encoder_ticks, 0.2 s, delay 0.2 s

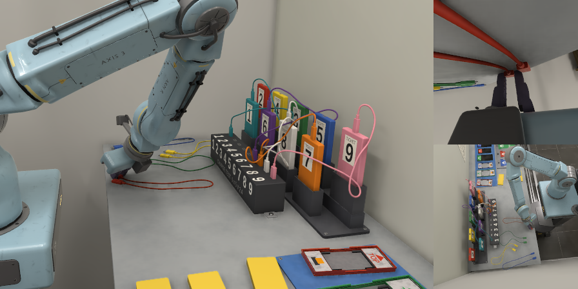R joints 9 60 47 131 -6 10 78, 316 275 815, -37 53 -76, -82 -58 0, 14. Torso joints 521. Base. Camera 254 -732 1212, 27 91 -31, 96 -27 3
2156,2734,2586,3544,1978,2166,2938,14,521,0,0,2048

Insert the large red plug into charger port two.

2125,2686,2570,3545,1979,2181,2947,0,521,0,0,2048
